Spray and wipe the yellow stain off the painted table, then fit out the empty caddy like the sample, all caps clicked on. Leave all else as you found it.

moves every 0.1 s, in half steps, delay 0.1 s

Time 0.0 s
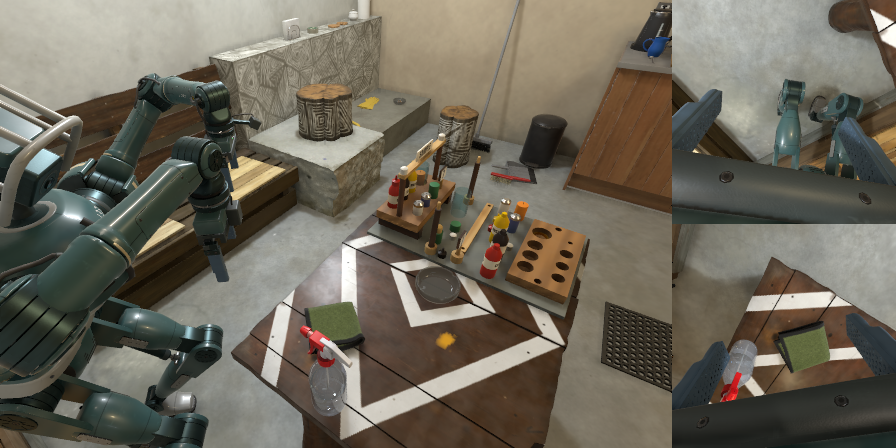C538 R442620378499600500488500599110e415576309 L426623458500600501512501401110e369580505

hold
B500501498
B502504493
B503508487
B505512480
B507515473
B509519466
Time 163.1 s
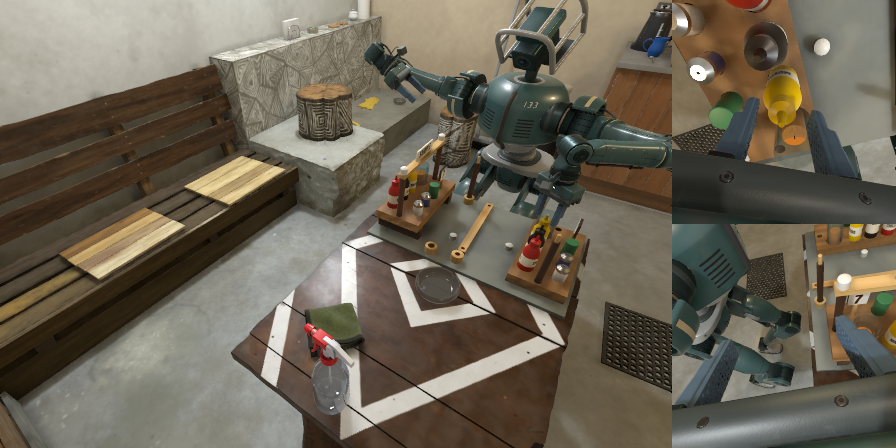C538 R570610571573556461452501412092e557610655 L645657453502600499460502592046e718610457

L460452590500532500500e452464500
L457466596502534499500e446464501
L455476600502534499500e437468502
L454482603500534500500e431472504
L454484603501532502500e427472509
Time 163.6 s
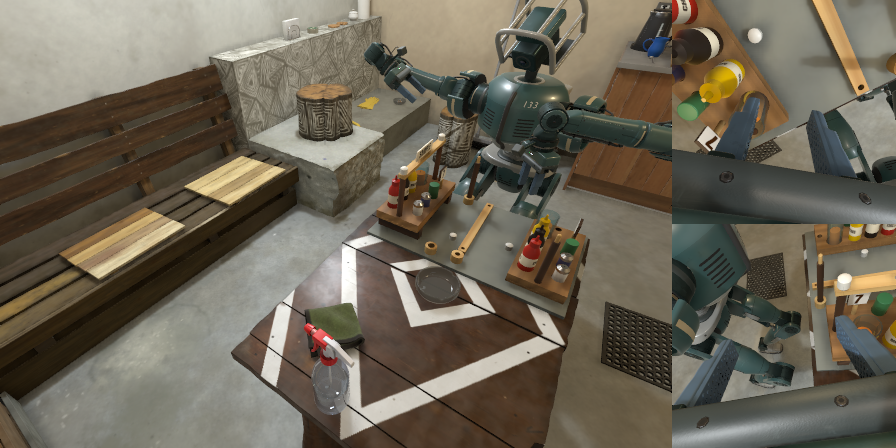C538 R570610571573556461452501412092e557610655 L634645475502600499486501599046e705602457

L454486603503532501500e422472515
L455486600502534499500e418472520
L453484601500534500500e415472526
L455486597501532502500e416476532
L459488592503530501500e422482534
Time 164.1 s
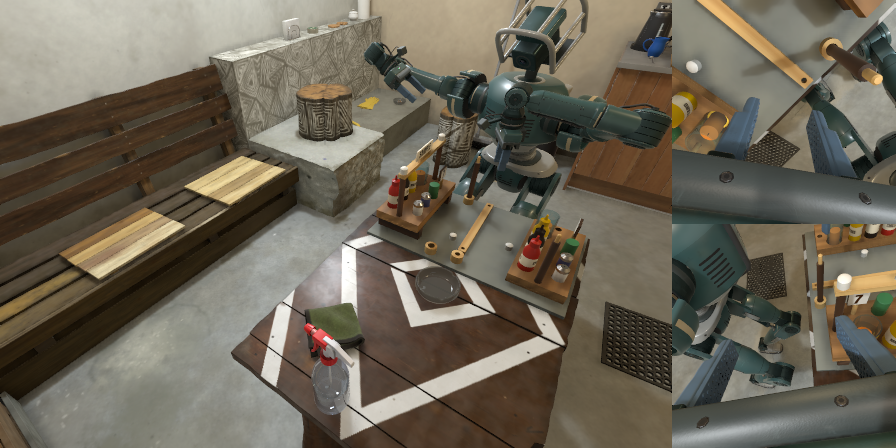C538 R570610571573556461452501412092e557609655 L622641502501600498517501599046e683594462

L466492574503524501500e437486531
L477498553500516500500
L488500526500508500500
L495500508501504502500
hold
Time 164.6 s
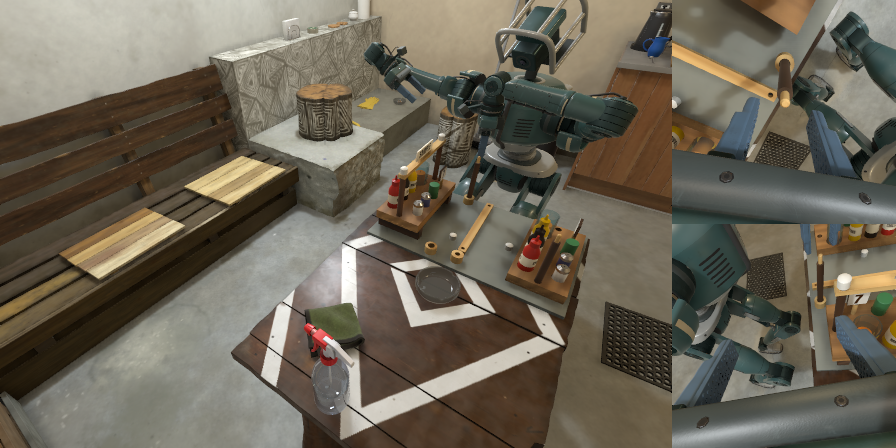C538 R570610571573556461452501412092e557609655 L614639519501600499535501594046e668590469

hold
L500530500500500500492
L498560501
L500574500
L500570500
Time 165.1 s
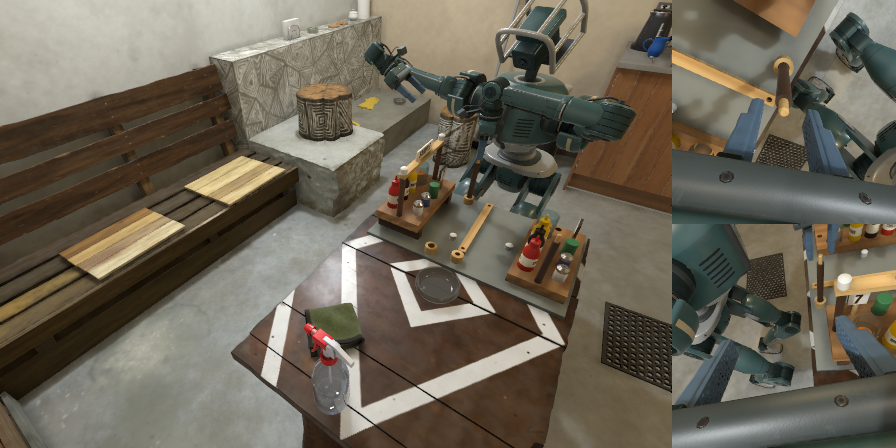C538 R570610571573556461452501412092e557609656 L614645519500600499536501593038e668594468

L500562500e494522494
L500550500
L500528500
hold
hold
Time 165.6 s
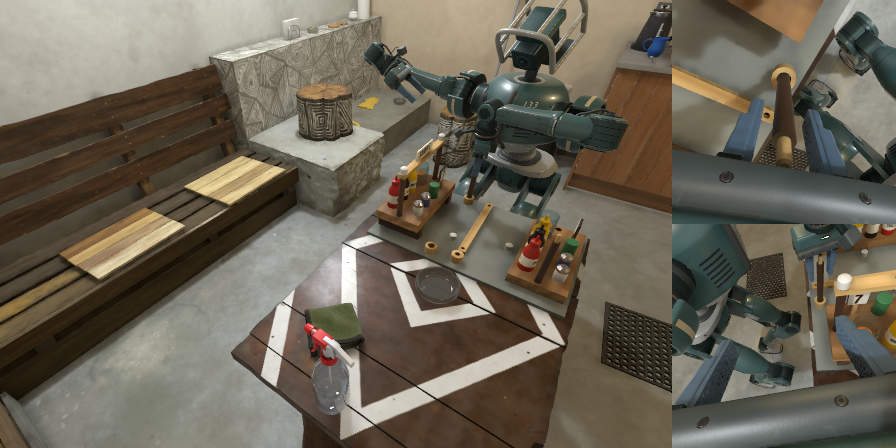C538 R570610571573556461452501412092e557609655 L614660519500600499536501593038e666600466

hold
L500500500498500501473
hold
L500500500
hold
hold
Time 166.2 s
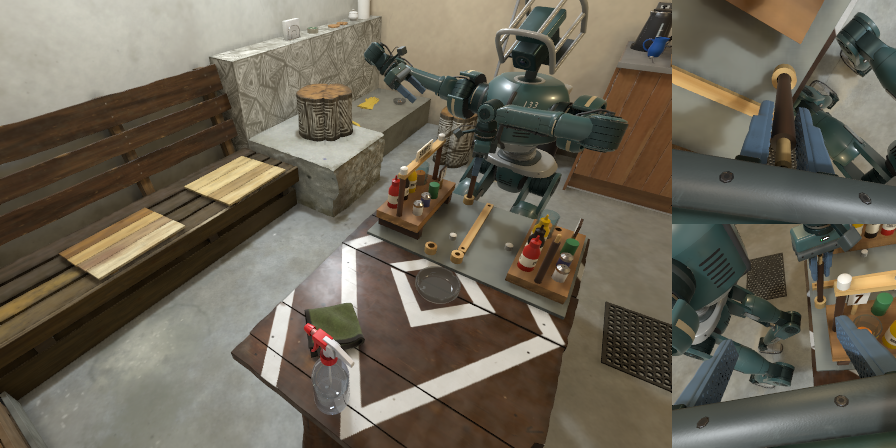C538 R570610571573556461452501412092e557609655 L614660519500600499536501593018e666599466

hold
L502484499
L503456498500498500490
L518440484500492500500
L543444460500482500500
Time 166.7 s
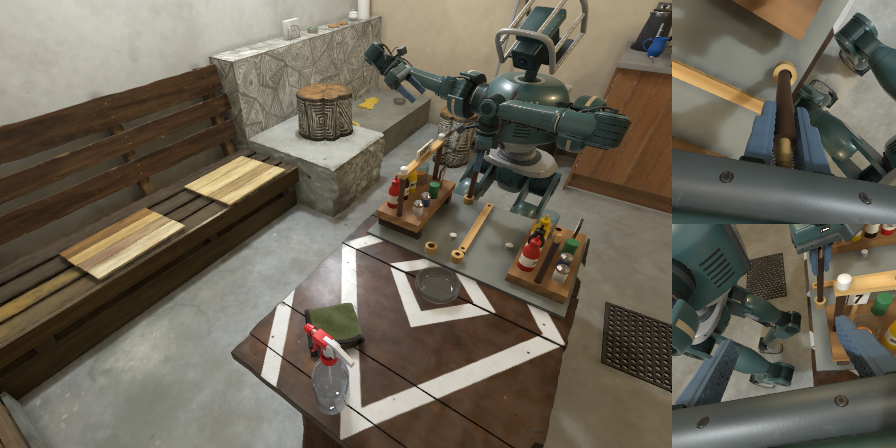C538 R570610571573556461452501412092e557609655 L614654518499600499535501594017e667598467

L565458442499474498500
L576468437501470497500e600492471
L579476438501470497500e605500475
L581484437500470500500e611510481
L583492437500470500500e613520487
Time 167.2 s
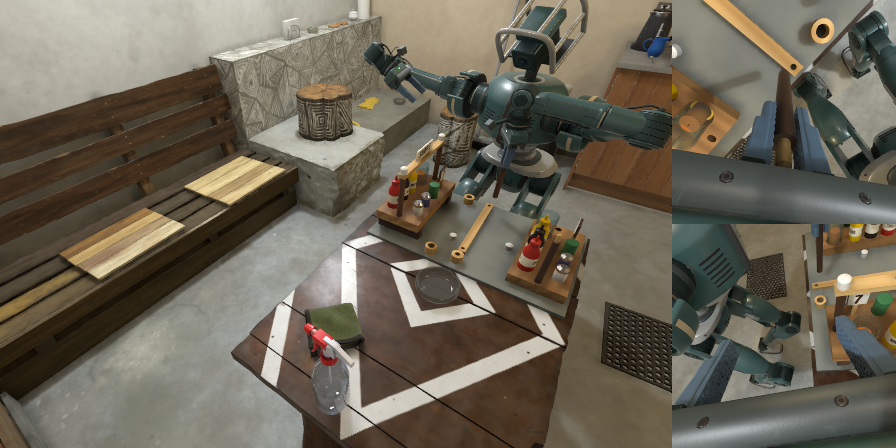C538 R570610571573556461452501412092e557609656 L632645503500600499511501599017e689595460

L584496439499470498500e612526493
L584498439499470498500e610532501
L584500439499470498500e610538508
L584500439499470498500e606540517
L584500439499470498500
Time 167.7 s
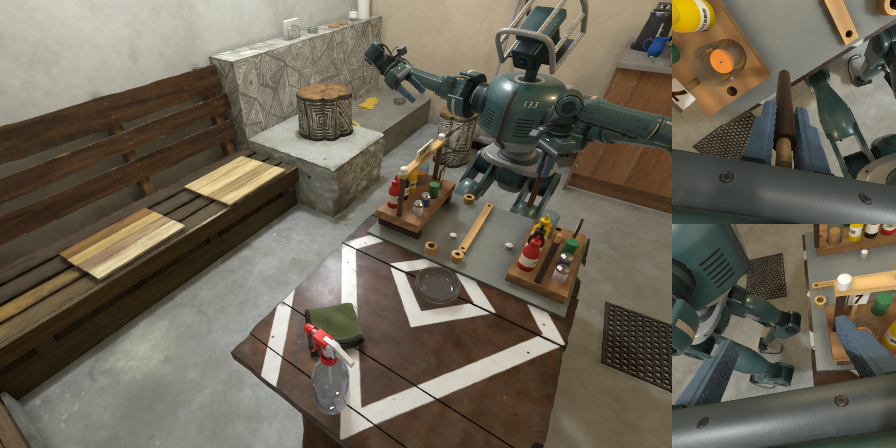C538 R570610571573556461452501412092e557609656 L655644487500600499484501599017e719603459

L576504437499470498500
L562514434499472498500
L539524442499478498500
L518532458499486498500
L504528476500492500500
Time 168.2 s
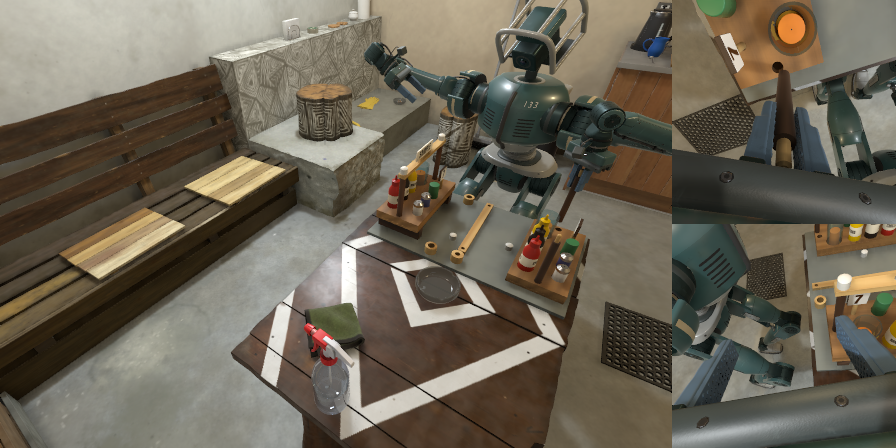C538 R570610571573556461452501412092e557609655 L671648472501600499461501592017e740614465

hold
hold
hold
hold
L500502500
L500506500
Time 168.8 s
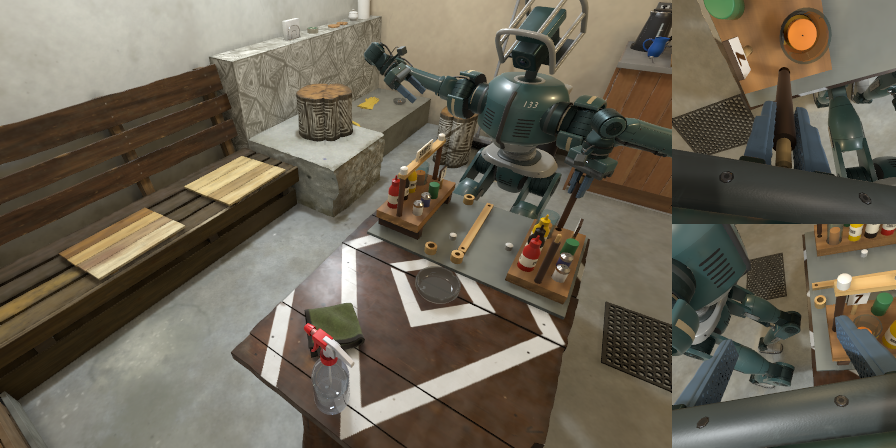C538 R570610571573556461452501412092e557609655 L671650470501600499459501591017e742616466

L499510498
L497512499
L498512501
L500510500
L500510500
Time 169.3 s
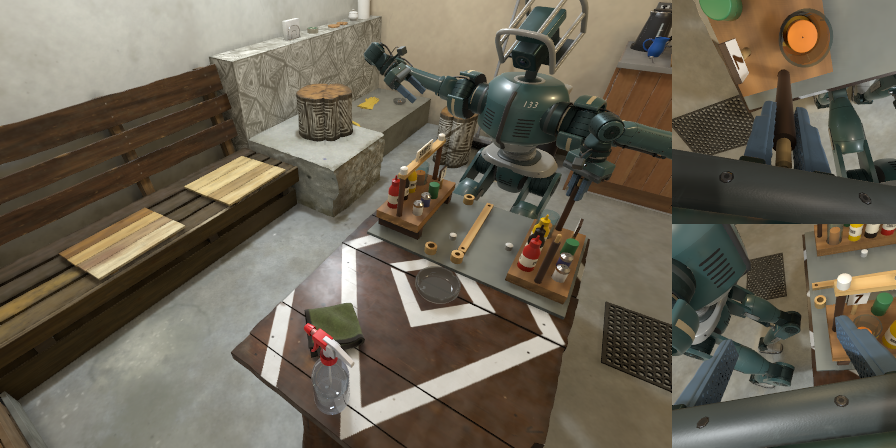C538 R570610571573556461452501412092e557609655 L671653470501600499459501591017e742617466

L500512500
L500512500
L500512500
L500512500
L500512500
